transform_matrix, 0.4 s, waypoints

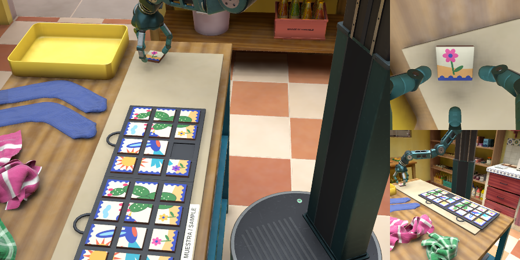R 395 -433 51, 0 0 -100, -35 94 0, 70, tips 0 -44 152, 38 22 152, -37 22 152. Base. Camera 680 946 879, -23 -74 -64, -95 32 -3
matrix: -0.937 -0.349 0.003 0.395 -0.349 0.937 -0.003 -0.433 -0.002 -0.004 -1.000 0.051; gripper: 0.070; thumb: 0.000 -0.044 0.152; index: 0.038 0.022 0.152; middle: -0.037 0.022 0.152
base: 0.000 0.000 0.000

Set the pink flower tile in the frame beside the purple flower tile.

matrix: -0.937 -0.350 0.003 0.395 -0.350 0.937 -0.002 -0.433 -0.002 -0.003 -1.000 0.034; gripper: 0.063; thumb: 0.000 -0.039 0.152; index: 0.033 0.019 0.152; middle: -0.033 0.019 0.152
